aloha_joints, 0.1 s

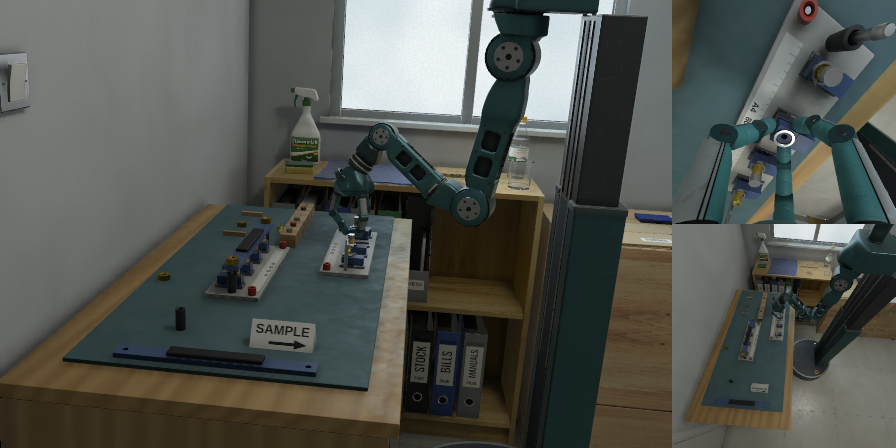R joints 16 3 125 10 -92 167, 410 -78 910, -5 0 -100, -100 -1 5, 24, tips 0 -20 152, 18 10 153, -19 11 152. Torso joints 714. Base. Camera 275 1634 1409, 10 -96 -27, -99 -12 5
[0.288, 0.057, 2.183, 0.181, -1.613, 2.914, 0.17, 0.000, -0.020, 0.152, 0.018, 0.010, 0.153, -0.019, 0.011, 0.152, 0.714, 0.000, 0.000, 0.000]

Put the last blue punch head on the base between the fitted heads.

[0.287, 0.047, 2.152, 0.182, -1.582, 2.911, 0.07, 0.000, -0.018, 0.151, 0.009, 0.008, 0.149, -0.010, 0.008, 0.148, 0.714, 0.000, 0.000, 0.000]
